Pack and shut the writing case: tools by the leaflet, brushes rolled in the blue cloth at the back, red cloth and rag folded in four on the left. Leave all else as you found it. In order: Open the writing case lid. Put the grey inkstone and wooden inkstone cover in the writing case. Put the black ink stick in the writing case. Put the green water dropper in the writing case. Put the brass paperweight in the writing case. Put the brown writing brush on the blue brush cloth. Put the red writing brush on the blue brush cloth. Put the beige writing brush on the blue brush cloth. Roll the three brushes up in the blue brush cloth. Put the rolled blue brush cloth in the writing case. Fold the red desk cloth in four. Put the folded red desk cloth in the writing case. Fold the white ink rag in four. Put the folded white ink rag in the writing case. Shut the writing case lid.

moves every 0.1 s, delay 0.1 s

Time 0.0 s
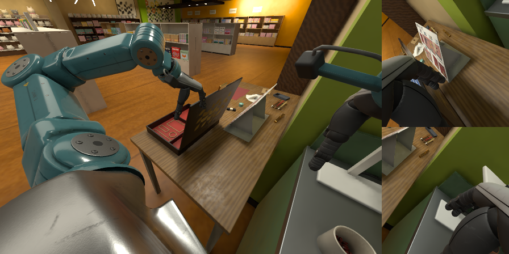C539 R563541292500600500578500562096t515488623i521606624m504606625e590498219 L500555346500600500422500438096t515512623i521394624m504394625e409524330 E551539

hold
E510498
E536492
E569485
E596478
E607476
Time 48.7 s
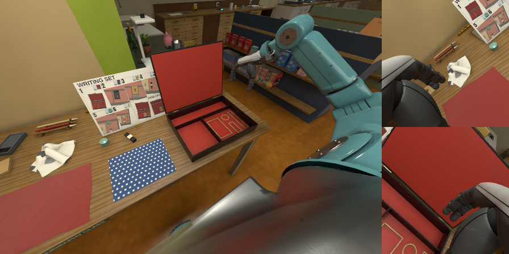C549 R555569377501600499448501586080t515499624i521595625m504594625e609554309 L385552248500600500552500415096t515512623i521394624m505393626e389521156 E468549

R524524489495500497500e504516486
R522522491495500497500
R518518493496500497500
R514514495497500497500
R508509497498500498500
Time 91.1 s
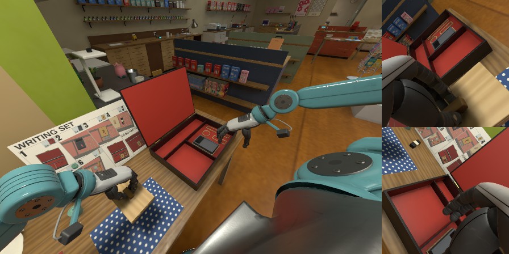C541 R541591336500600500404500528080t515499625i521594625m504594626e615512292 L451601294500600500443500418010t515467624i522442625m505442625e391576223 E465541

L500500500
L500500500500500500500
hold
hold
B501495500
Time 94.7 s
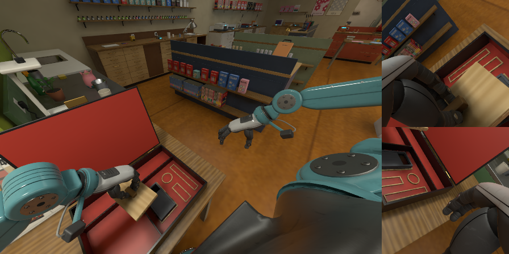C542 R544591334500600500404500529080t515499625i521594625m504594626e617511288 L453601295500600500440500420010t517467624i521442625m505442625e391576226 E466542

E585526
E569522
hold
hold
hold
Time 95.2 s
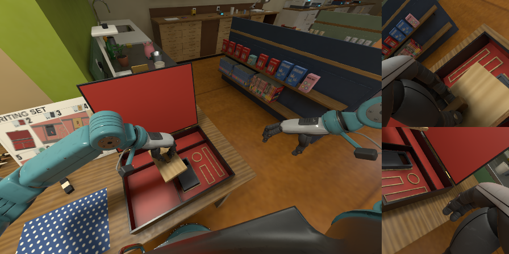C549 R579589313500600500421500562080t515499625i521594625m504594626e629509244 L479599310500600500415500447010t517467624i521442625m505442625e397574268 E487548

hold
hold
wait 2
L504502500500501500500
L509505500
L513508501500502500500
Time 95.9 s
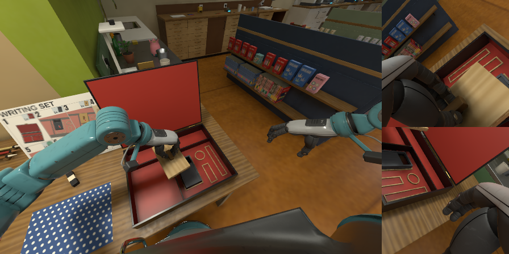C549 R580589311500600500423500563080t515499625i521594625m504594626e630509241 L481599310500600500414500449010t517467624i521442625m505442625e398574270 E488549

L515510501500503500500
L516512501500503500500
L517513501500503500500
L516514500500503500500
L515515500500503500500
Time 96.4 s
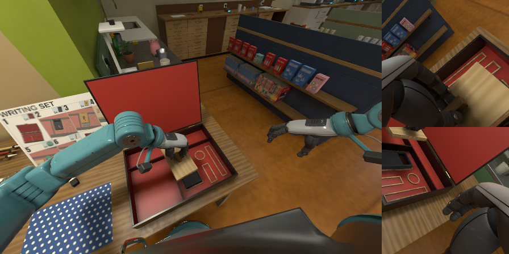C549 R580589311500600500423500563080t515499625i521594625m504594626e630509241 L489605311500600500412500453010t517467624i521442625m505442625e404577273 E488549

L514517500500504500500
L512518501500504500500
L509519501500504500500
L506521500500504500500
L503521500
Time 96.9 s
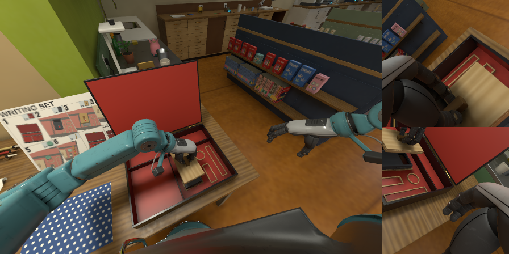C549 R580589311500600500423500563080t515499625i521594625m504594626e630509241 L496614311499600499409499460010t517467624i521442625m505442625e410580273 E488549

L501521500t500479492m500506497
L500520500500501500500
L500518501
L500514500
L500510499t502478492i499514494m500507497
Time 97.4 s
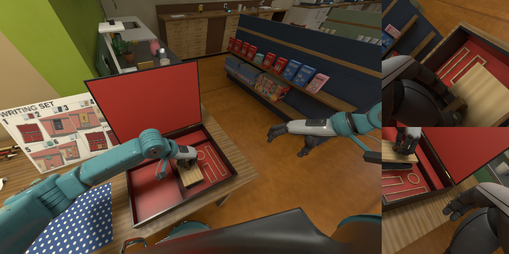C549 R580589311500600500423500563080t515499625i521594625m504594626e630509241 L497625311499600499407499462010t516467624i521442625m505441625e411584270 E488549

L500506500
hold
hold
hold
L500500500501499500500t502477491i499515494
L500501500
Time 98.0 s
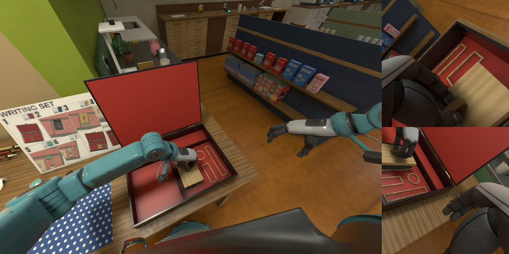C549 R580589311500600500423500563080t515499625i521594625m504594626e630509241 L497628311499600499407499462010t516467624i521442625m504441625e411585269 E488549

L500503500501499500500
L500504500501498500500
L500504500
L500503500
L500504500
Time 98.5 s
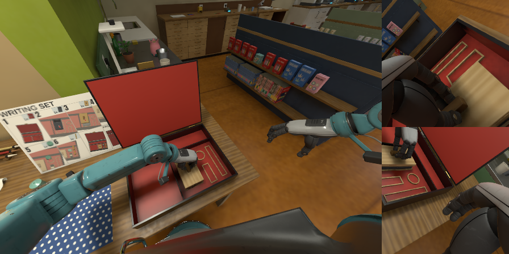C549 R580589311500600500423500563080t515499625i521594625m504594626e630509241 L497630311499600501408500460010t516467624i521442625m504441625e411586268 E488549

L500504500
L500504500
L500503500
L500503500
L500502500
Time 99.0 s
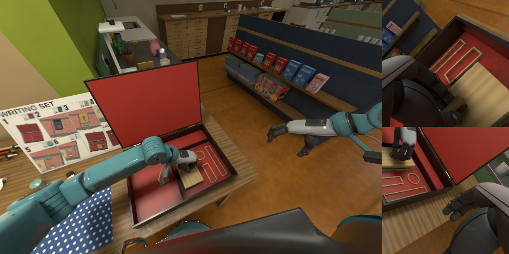C549 R580589311500600500423500563080t515499625i521594625m504594626e630509241 L497632311499600501408500460010t516467624i521442625m504441625e412587268 E488549

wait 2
Lt501488496i500508497m500504498
Lt500501500i500501500m500501500
Li500499500m500499500
Lt500501500i500498500m500498500
Lt500501500i500498500m500497500
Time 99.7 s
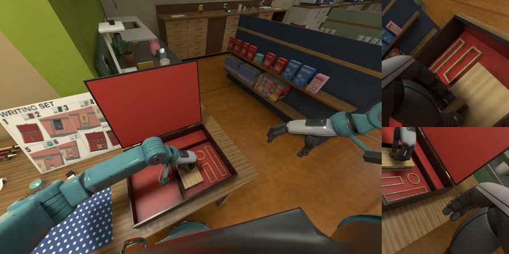C549 R580589311500600500423500563080t515499625i521594625m504594626e630509241 L497632311499600501408500460013t516469625i521441625m504441626e412587268 E488549

Lt500502500i500497500m500497500
Lt500508500i500491500m500491500
Lt500512500i500486500m500487500
Lm500488500
Lm500493500
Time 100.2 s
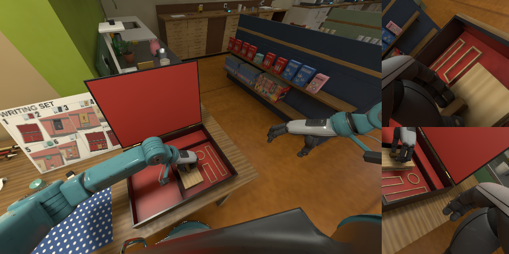C549 R580589311500600500423500563080t515499625i521594625m504594626e630509241 L497632311499600501408500460030t516476625i521432625m504431625e412587268 E488549

hold
hold
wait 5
L500499500
hold
hold
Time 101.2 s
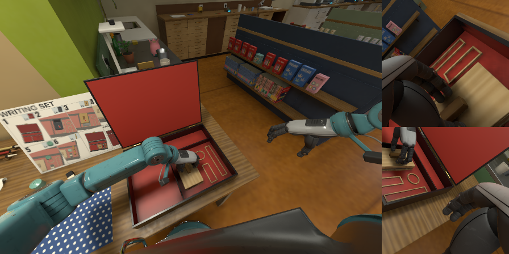C549 R580589311500600500423500563080t515499625i521594625m504594626e630509241 L497632311499600501408500460042t516482625i521425625m504424626e412587268 E488549

hold
L500491500
L500481500
L500472500
L498468499500499500500
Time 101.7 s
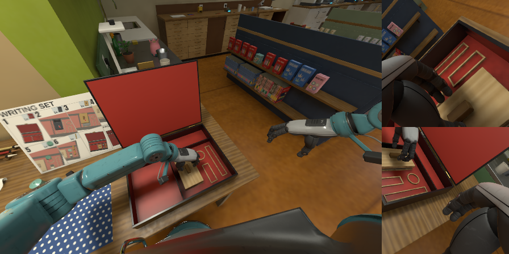C549 R580589311500600500423500563080t515499625i521594625m504594626e630509241 L497627311499600501408500460042t516482625i521425625m504424626e411586269 E488549

L489468496500498500500
L478471493500496500500
L469478490499496500500
L465484489499497500500
L463488489499497500500
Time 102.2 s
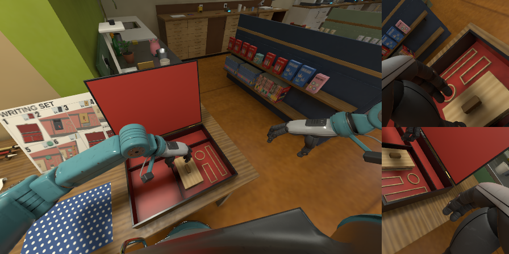C549 R580589311500600500423500563080t515499625i521594625m504594626e630509241 L487612308500600501411500455042t516482625i521425625m504424626e403581268 E488549

L463490489500497500500
L462491489500497500500
L461493489499498500500
L461495489499498500500
L461496490499497500500
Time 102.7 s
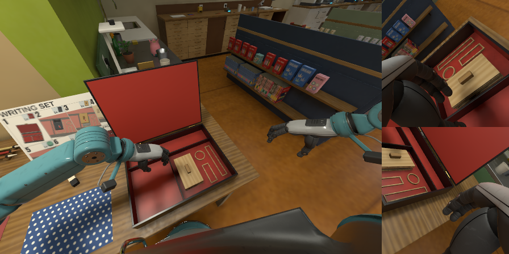C549 R580589311500600500423500563080t515499625i521594625m504594626e630509241 L466607302500600501413500451042t516482625i521425625m504424626e386574256 E488549

L460498491499496500500
L460499493500496500500
L460500494500496500500
L460501495500496500500
L459502496500496500500
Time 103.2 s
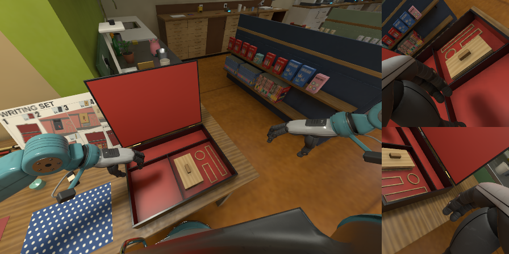C549 R580589311500600500423500563080t515499625i521594625m504594626e630509241 L445606298500600501417501445042t516482625i521425625m504424626e373564239 E488549

L459502497500496500500
L459502499499495500500
L459503499499495501500
L459503500500496501500
L459503500500496500500
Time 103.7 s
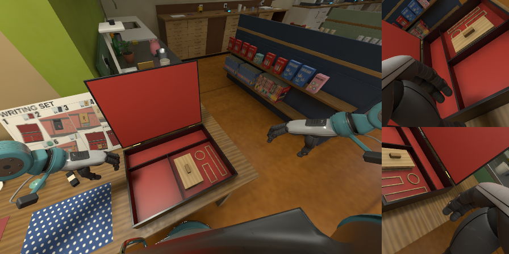C549 R580589311500600500423500563080t515499625i521594625m504594626e630509241 L423607297500600500421500438042t516482625i521425625m504424626e367552224 E488549

L459504501500496500500
L459504502500496500500
L460505503500495500500
L460505503500495500500
L459506503500495501500
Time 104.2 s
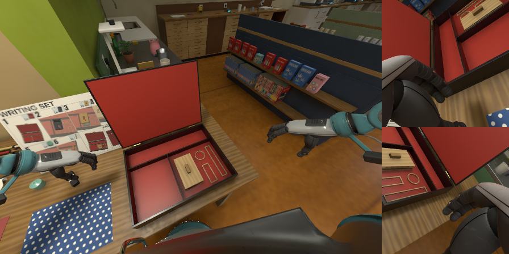C549 R580589311500600500423500563080t515499625i521594625m504594626e630509241 L402610298501600500426501432042t516482625i521425625m504424626e365544217 E488549

L460507504500496501500
L460508504500495500500
L461510504500495500500
L463515504500496500500
L468520505500497500500
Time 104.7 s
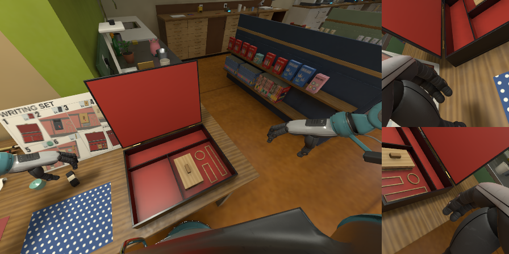C549 R580589311500600500423500563080t515499625i521594625m504594626e630509241 L381614300501600500432501426042t516482625i521425625m504424626e365544216 E488549

L473524505500497501500
L479525504e502514511
L485522503500499501500
L489516503
L494509501500499500500
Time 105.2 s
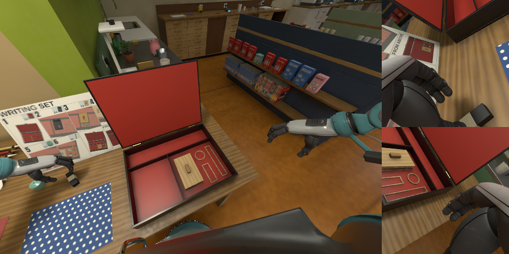C549 R580589311500600500423500563080t515499625i521594625m504594626e630509241 L369626302500600500435500424042t516482625i521425625m504424626e367551221 E488549

L498503500
hold
hold
E509499
E533497
E566495
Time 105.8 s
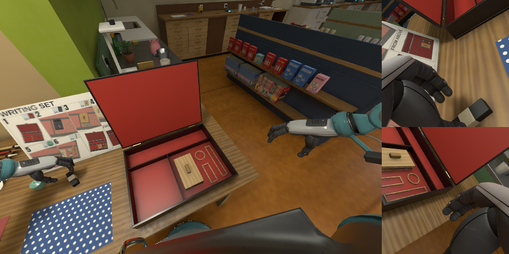C549 R581589311500600500423500564080t515499625i521594625m504594626e630509240 L368627303500600500435500424042t516482625i521425625m504424626e367553223 E489549

E595492
E611491
E607492
E585494
hold
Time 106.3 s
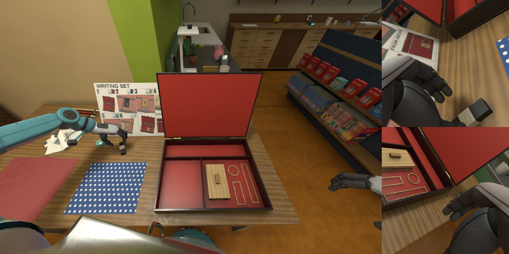C547 R607589265500600500460500592080t515499625i521594625m504594626e619510180 L414628354500600500408500461042t516482625i521425625m504424626e377553283 E516547

hold
hold
hold
hold
hold
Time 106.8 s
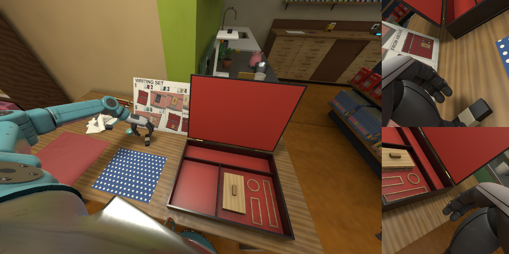C546 R611590246500600500477500597080t515499625i521594625m504594626e608510160 L437628367500600500402500478042t516482625i521425625m504424626e388553304 E526546

hold
L500503500
L500507501
L500511501
L500514501
L500515500
L500515500
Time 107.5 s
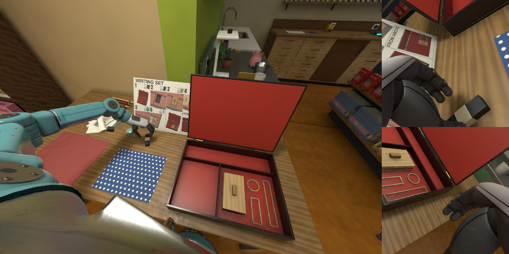C546 R611590246500600500477500597080t515499625i521594625m504594626e608510160 L437632367500600500402501478042t516482625i521425625m504424626e389556304 E526546

L500514501500501500500
L500514501
L501511501
L500508501
hold
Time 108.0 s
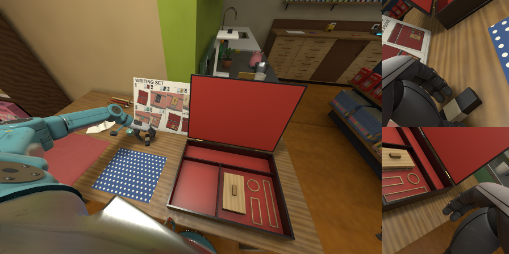C546 R611590246500600500477500597080t515499625i521594625m504594626e608510160 L437640367501600500402501479042t516482625i521425625m504424626e392561305 E526546

hold
hold
Lt500493500i500506500m500506500
Lt500488500i500511500m500512500
Lt499487500i500512500m500513500
Lm500508500
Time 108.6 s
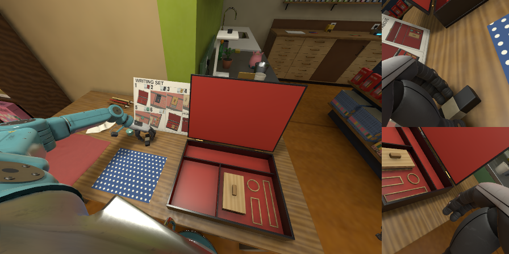C546 R611590246500600500477500597080t515499625i521594625m504594626e608510160 L437641368500600500402500479032t516477625i521430626m504430626e392561305 E526546

Lt500495499i499504499m500502499
Lt501488496i499507497m500503498
Lt502481493i499511496m500505497
Lm500506497
Lt502482494i500513496m500507497
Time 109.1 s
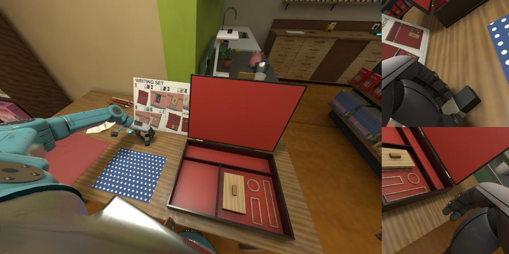C546 R611590246500600500477500597080t515499625i521594625m504594626e608510160 L437641368500600500402500479019t515470624i521436625m504436625e392561305 E526546

hold
hold
hold
L500491500
L500481500
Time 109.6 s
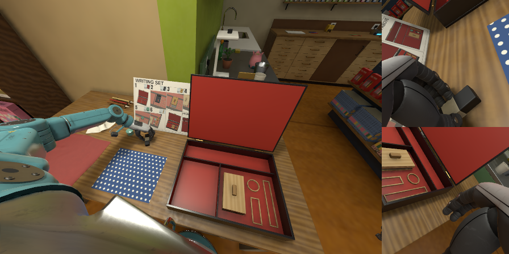C546 R611590246500600500477500597080t515499625i521594625m504594626e608510160 L437641368500600500402500479019t515470624i522436625m504436625e392561305 E526546

L500472500
L501467498
L506466492500502500500
L512469485500504500500
L519475478500504500500
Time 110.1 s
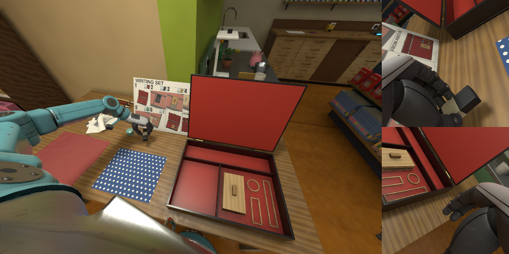C546 R611590246500600500477500597080t515499625i521594625m504594626e608510160 L438626366500600500402500480019t515470624i522436625m504436625e387553303 E526546

L523481474500503500500
L525485472499503500500
L526487472499503500500
L527489472500503499500
L528491471500503499500
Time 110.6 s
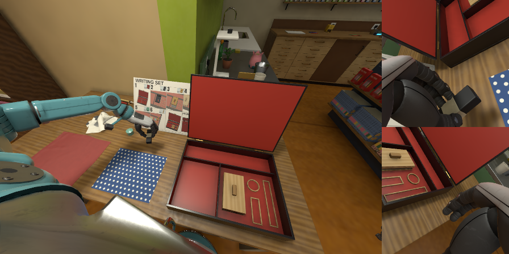C546 R611590246500600500477500597080t515499625i521594625m504594626e608510160 L449616353500600500401500486019t515470624i522436625m504436625e383545300 E526546

L529493471
L529494472500503500500
L530495473500503500500
L531497474499503500500
L532499475499503499500e509513509
